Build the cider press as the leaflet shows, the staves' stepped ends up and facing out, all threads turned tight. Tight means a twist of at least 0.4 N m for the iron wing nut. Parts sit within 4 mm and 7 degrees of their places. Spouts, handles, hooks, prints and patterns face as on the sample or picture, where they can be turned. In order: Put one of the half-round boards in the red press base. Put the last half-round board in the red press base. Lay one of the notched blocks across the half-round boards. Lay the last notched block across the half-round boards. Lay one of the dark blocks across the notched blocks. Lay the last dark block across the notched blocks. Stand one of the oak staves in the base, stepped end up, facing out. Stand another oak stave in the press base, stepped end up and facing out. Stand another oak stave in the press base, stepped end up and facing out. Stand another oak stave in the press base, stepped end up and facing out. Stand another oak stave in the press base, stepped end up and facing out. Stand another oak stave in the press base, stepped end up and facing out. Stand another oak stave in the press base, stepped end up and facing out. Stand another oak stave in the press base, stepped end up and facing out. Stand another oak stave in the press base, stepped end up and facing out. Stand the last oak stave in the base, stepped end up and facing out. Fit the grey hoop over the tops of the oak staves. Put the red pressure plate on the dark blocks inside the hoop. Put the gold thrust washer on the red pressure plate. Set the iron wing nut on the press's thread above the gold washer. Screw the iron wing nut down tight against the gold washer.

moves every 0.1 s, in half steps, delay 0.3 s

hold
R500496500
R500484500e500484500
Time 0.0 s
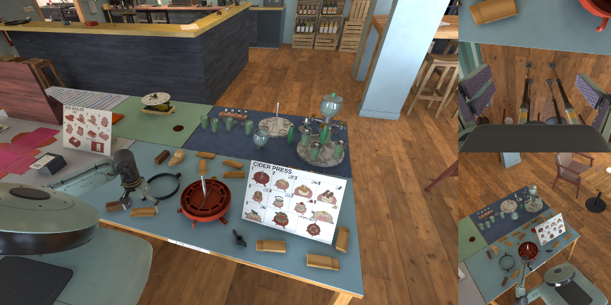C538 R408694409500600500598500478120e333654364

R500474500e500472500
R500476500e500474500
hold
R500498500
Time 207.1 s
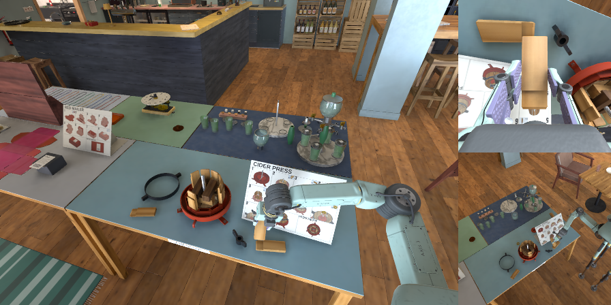C538 R521704399486593535401485501041e617655378

R397490539528500496500
R399492540528500496500
R399492544529500494500
R399494544530502492500
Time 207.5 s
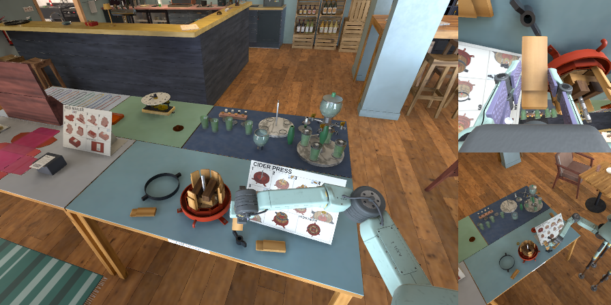C538 R499702406491586551400490499041e592655373

R406498548532502493500
R415500549535502493500
R442504542532502493500
R469506533528500496500
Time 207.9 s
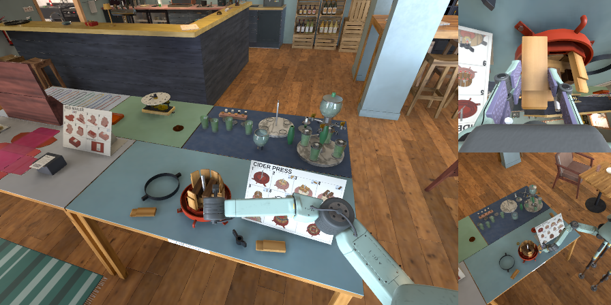C538 R476700414496574567400495499041e566659362

R492504521518500497500
R501502510
hold
hold
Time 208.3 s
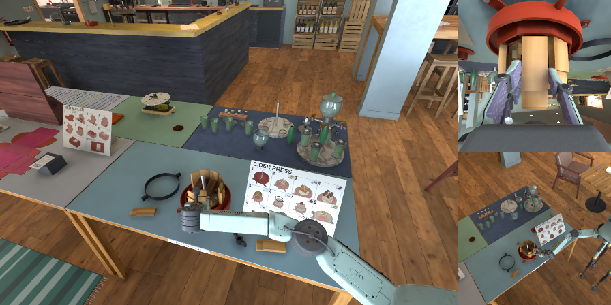C538 R465701422499558581400499499041e554665353

hold
hold
R501500503
hold
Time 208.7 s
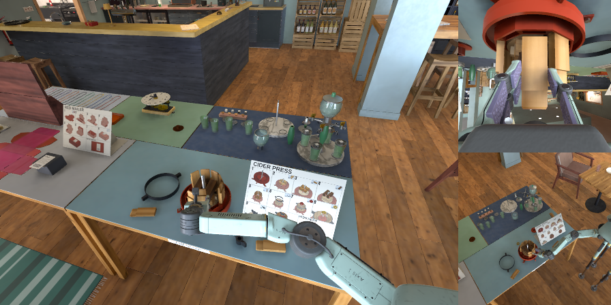C538 R465701422499557582400500499041e554666353

R502500501
hold
hold
R500506500
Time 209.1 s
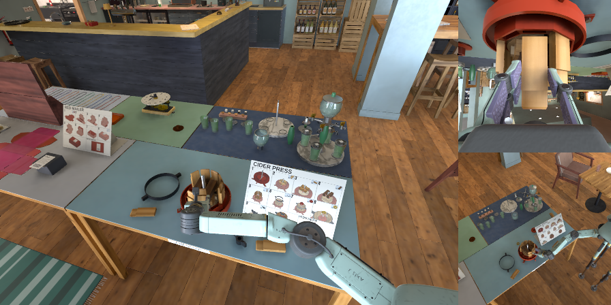C538 R465701423500557582400500499041e554666353

R500512500
R500518500
R500520500
R500522500
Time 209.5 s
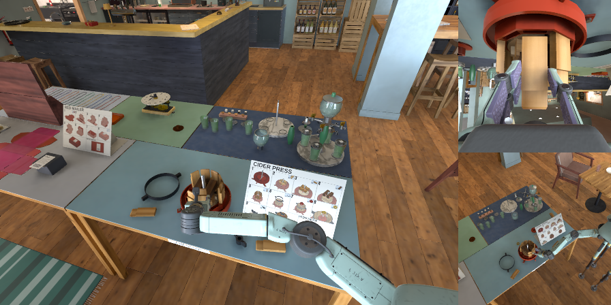C538 R465702423500557582400500499041e554666354

R500524500
R500526500
R500524500
R500514500
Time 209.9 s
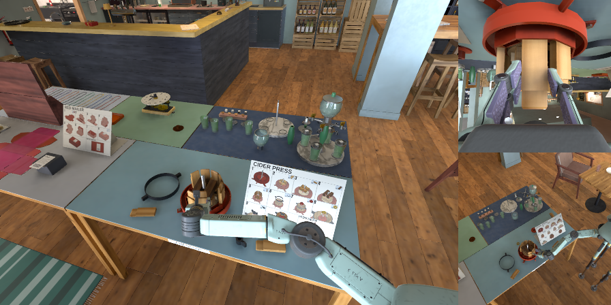C538 R465706423500557582400500499041e554668354

hold
hold
R500502500500500500510
R500502500500500500505
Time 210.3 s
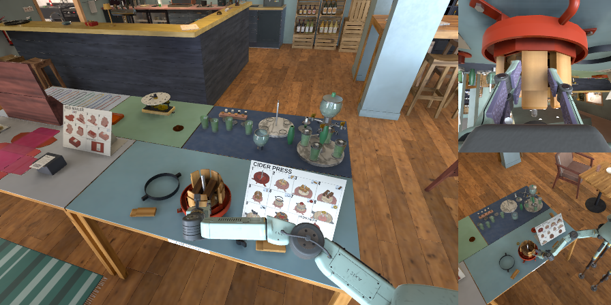C538 R465710423500557582400500499041e554670355

hold
hold
R500490488
R501476468
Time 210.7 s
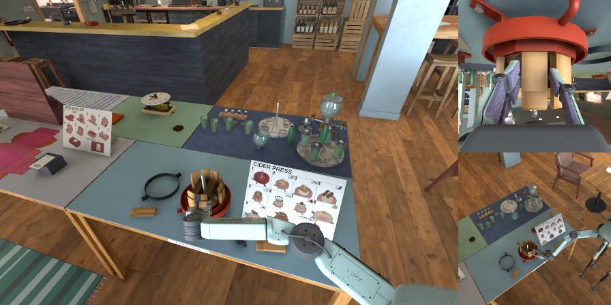C538 R465711423500557582400500499047e554670355

R520462463496502500500
R555450475490504501500
R581446493487506502500
R595448505486506501500
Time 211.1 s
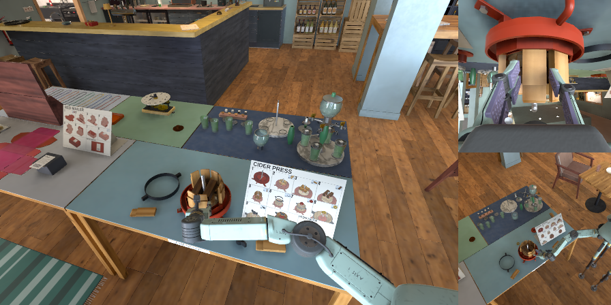C538 R467706417500558582400500500047e557665356

R596452515484506500500
R599452522484506500500e590468537
R597454528486506501500e586482535
R595452532486506501500e581482528
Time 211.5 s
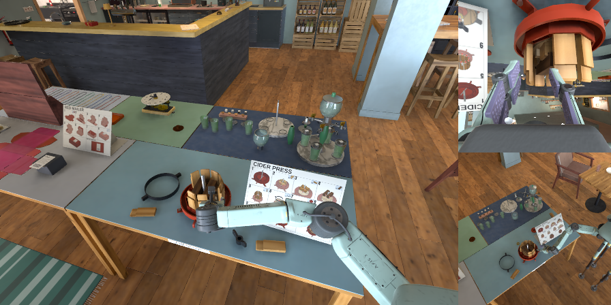C538 R486695418502565576400499503047e575654365

R593452535486506501500
R593450539486506501500
R591454543486506501500
R587454545486506501500e556502512
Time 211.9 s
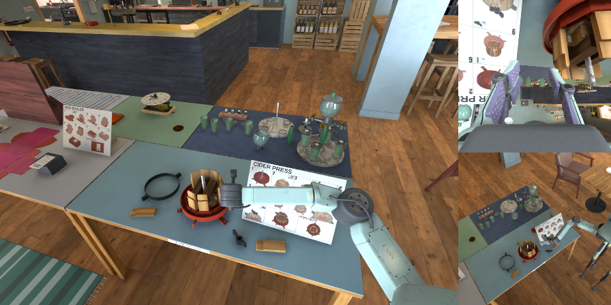C538 R506684424504573568400499507047e593649372

R586456547486506501509e548510513
R588464548486506501500
R592468548486508501500
R591472547486508501500
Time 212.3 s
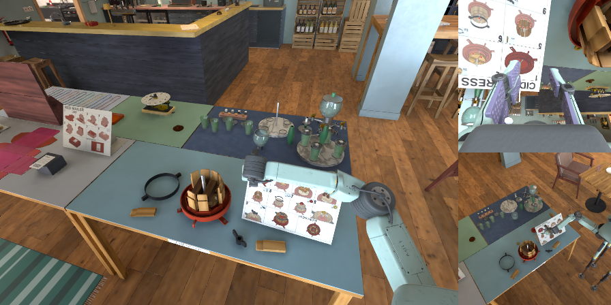C538 R525674434506580560401499511047e606648374

R593480547486508501500
R597490544485508502500
R602502545485508502500
R599510541486508503500
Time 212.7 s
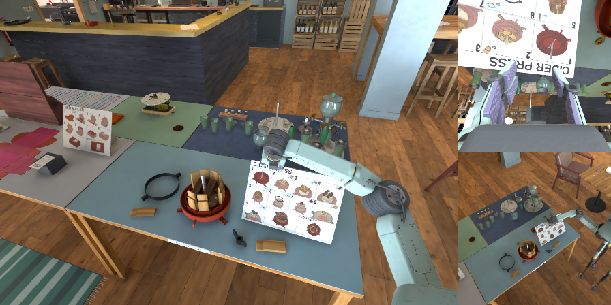C538 R545668444508586550401499517056e616647374

R598520535486508503500
R595530532486510503500
R596540530485510505500
R592546525486510503500
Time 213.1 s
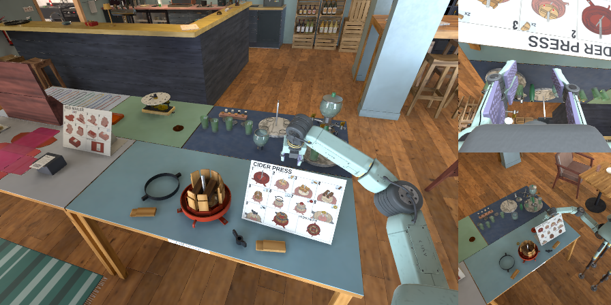C538 R567670453508592540403499522056e626649375

R592554522486510503500
R586558519486508503500
R587566517486510503500
R582568514488510504500
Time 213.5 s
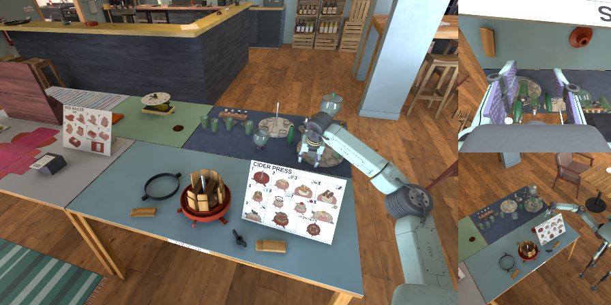C538 R587680459507595529405498530056e636654375

R581570513488510504500
R581570513488510504500
R577572511488510504500
R578574510488510504500
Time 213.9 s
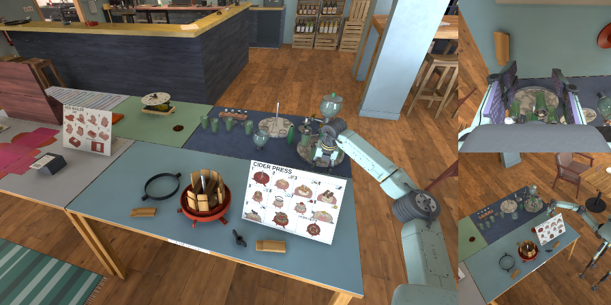C538 R606695462506598519407498537056e644662376

R572576508488510504500
R568582508488512504500
R554578507488512504500
R535570504488510504500
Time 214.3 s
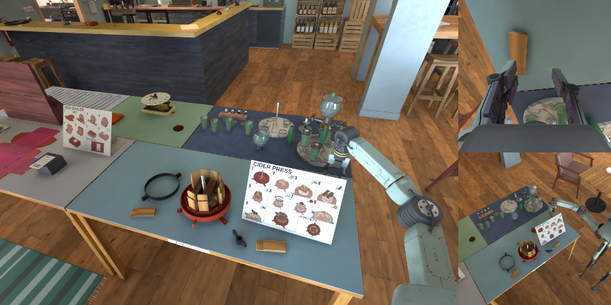C538 R623711465503600509410499544056e649670376

R515550502492508502500
R504524500
hold
R500498500500500500500
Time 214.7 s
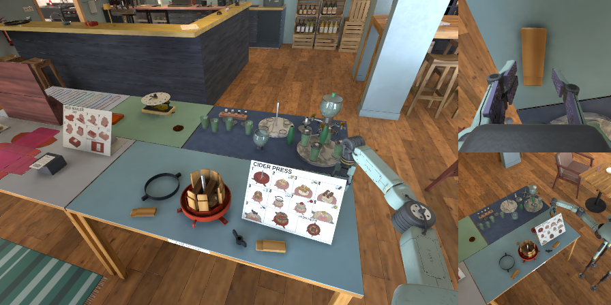C538 R631726466500600500414500551056e647677378

hold
hold
R500522500
R500544500
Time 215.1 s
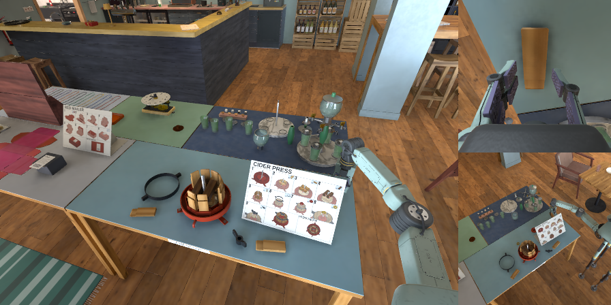C538 R631727466500600500414500551056e647677378

R500544500
R501528498
R501512498
hold
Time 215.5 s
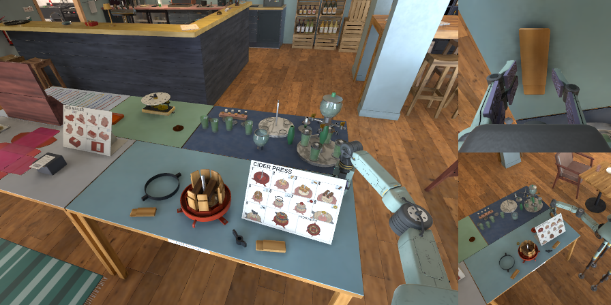C538 R631734466500600500414500551056e648681378

hold
R500500500500500500460
R500500500500500500460
R500502500500500500460
R500502500500500500460
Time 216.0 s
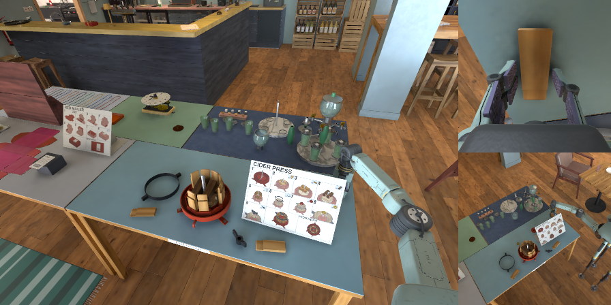C538 R631735466500600500414500551056e648682377

R500500500500500500460
R500500500500500500490
R500500500500500500490
R500500500500500500490
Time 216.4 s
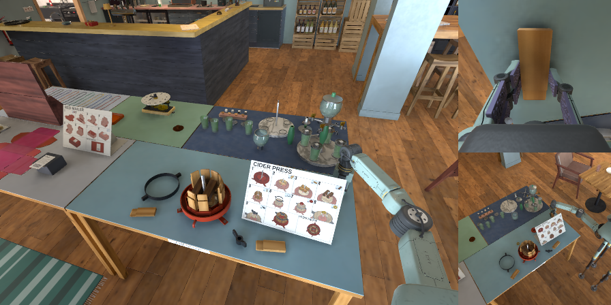C538 R631735466500600500414500551042e648682377

hold
hold
hold
hold
